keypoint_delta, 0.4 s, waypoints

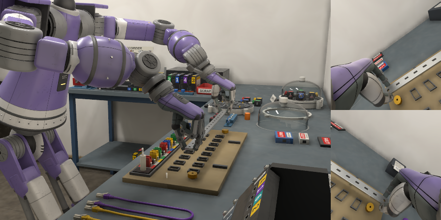R 61 278 877, 6 100 -2, 94 -7 -34, 6, tips 15 31 124, 15 60 126, 6 44 66, -10 41 58. L 213 279 1302, 6 100 -2, -94 6 33, 6, tips 16 -31 124, 20 -60 126, 7 -44 67, -10 -41 59. Base. Camera 384, 0 21 98, 100 0 0

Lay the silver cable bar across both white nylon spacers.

R421500530503499498493501502t503521492i504478491m500501498r500500499 L421500530504500498492500502t503479493i500521491m500500497r500499498 B500500500
